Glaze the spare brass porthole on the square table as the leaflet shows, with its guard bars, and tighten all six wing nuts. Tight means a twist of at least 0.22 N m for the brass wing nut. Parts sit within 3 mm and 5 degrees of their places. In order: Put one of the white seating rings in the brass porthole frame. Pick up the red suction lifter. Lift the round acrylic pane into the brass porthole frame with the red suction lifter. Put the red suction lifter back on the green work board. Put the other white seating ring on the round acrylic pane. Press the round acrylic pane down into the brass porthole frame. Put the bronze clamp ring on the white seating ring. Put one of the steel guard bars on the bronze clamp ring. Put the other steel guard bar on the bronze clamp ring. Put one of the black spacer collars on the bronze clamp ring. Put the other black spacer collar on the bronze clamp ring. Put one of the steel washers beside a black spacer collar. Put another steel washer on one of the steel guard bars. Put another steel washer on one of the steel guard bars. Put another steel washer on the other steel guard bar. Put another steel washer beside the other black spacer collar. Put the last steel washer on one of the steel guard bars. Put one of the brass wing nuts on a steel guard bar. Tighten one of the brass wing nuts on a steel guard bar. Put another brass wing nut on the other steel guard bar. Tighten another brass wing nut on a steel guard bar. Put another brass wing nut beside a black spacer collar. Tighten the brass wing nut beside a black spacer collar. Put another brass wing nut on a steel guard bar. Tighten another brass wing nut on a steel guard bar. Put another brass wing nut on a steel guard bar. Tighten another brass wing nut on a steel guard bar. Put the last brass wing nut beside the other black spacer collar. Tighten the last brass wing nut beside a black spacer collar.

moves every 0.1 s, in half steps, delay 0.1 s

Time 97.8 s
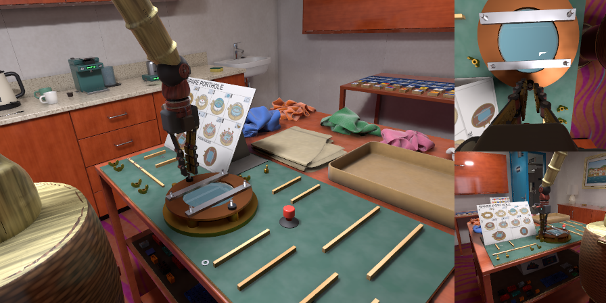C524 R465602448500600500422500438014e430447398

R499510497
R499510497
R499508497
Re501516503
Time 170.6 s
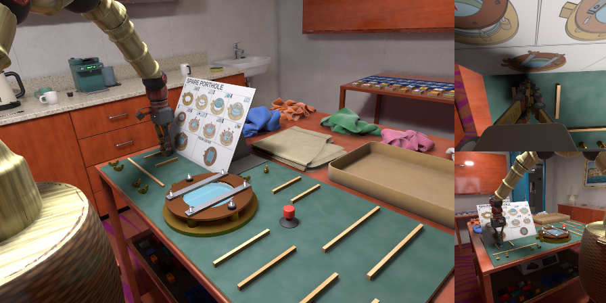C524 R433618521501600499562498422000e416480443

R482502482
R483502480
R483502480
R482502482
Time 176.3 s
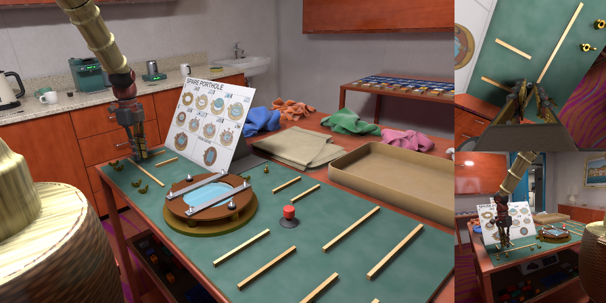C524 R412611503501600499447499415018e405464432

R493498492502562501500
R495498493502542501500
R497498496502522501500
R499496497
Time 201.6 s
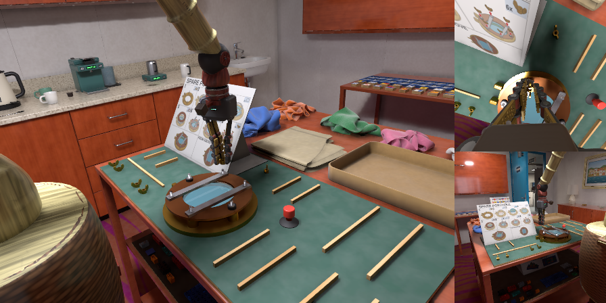C524 R491597453500600500590500457014e443449402

R498504495
hold
hold
hold
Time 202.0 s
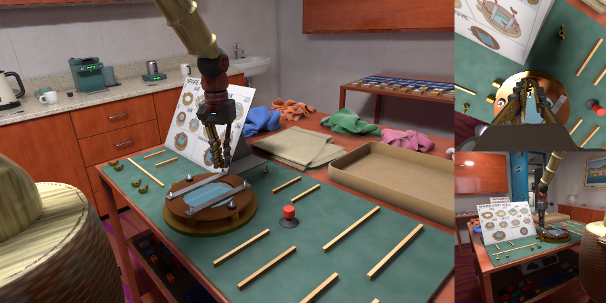C524 R490599453500600500592500462014e444450402

hold
R499500497
R499502497
R501504498
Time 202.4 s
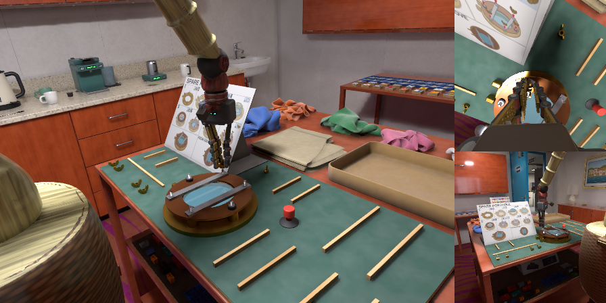C524 R490600453500600500592500461014e444450402

R502504496
R500506496
R499508497
R499508497
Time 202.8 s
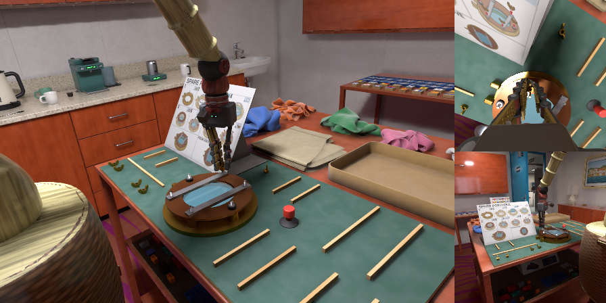C524 R491602453500600500592500461014e445452403

R499506497
hold
hold
R501498498502548501500
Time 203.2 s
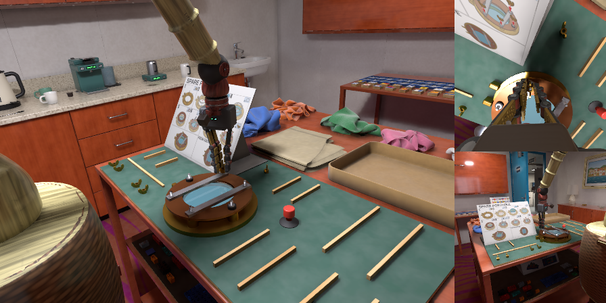C524 R490603453500600500592500461014e445452404

R502498496502594501500
R502498496500612500500
R502498496500612500500
R500498496501612498500
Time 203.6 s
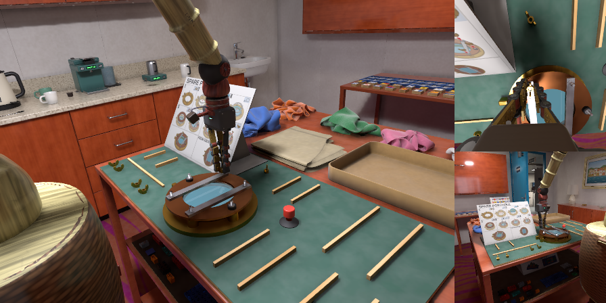C524 R491603452500600500540500408014e445452403

R500498496501614498500
R500498496503614499500
R500498496502612501500
R497498496500612500500
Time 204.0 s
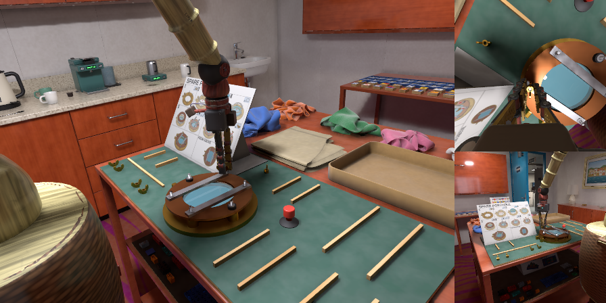C524 R491603452500600500458500409014e445452403

R497498496501614498500
R497498496501614498500
R496498498502612501511
R496498498502612501500
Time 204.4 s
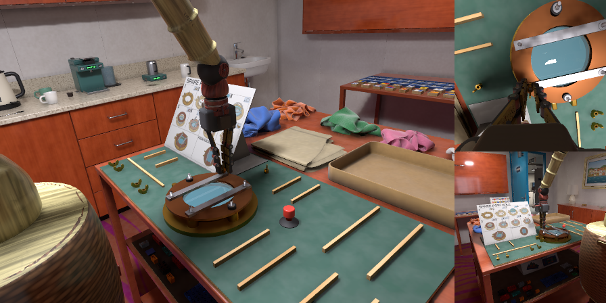C524 R490603451500600500404500472014e445452403

R496498498501606498500
R498498499501566498500
R498498499500524500500
hold
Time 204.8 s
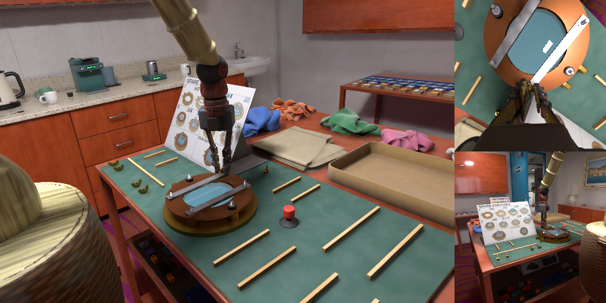C524 R490603452500600500402500522021e445452403

R500496496
hold
hold
hold
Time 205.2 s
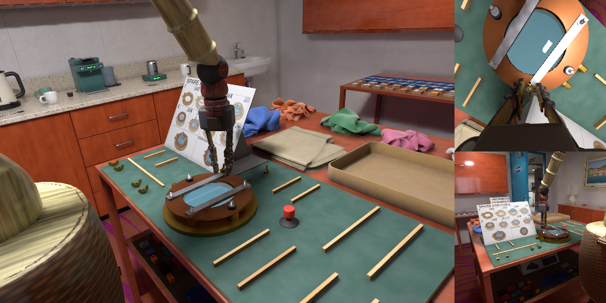C524 R490603451500600499402500522025e445452403

R496492487
R493488474
R492486467
R490488468500500500475
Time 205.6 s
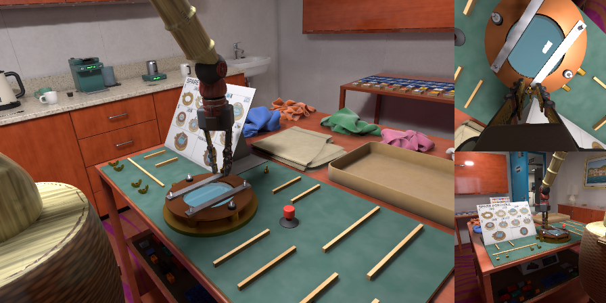C524 R489602447500600500402500522025e443450400

R492492476
R497496485
R499498493
R500498496
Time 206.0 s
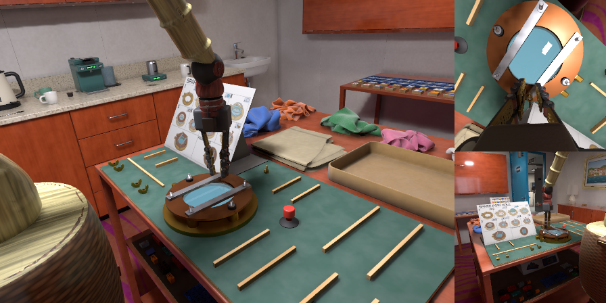C524 R488601444500600500402500522016e443448398

hold
hold
hold
hold
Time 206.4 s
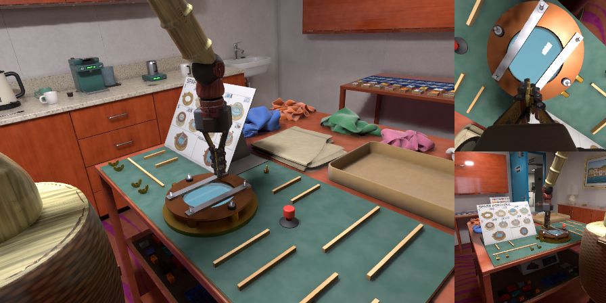C524 R488601444500600499403500522000e443448398

R487496507502482501500
R477496519502462501500
R476496533500454500500
R483496543500454500500
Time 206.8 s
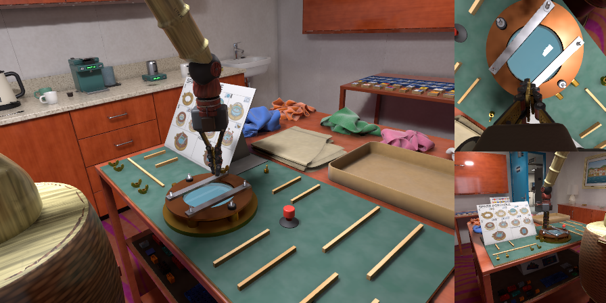C524 R484601447500600499400500500000e441449400

R493496548502456501500
R501498546502456501500
R510498537500456500500
R518496527500456500500
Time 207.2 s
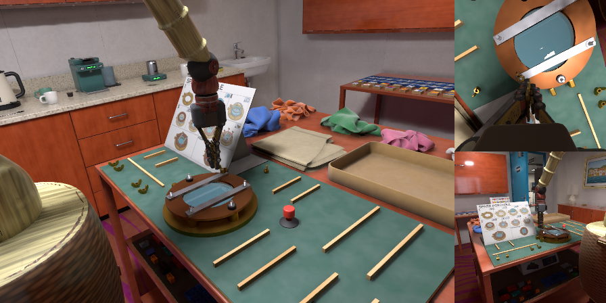C524 R484601458500600499405500468000e441451405

R527496514502456501500
R538496501503454499500
R540498483503454499500
R538498470500456500500
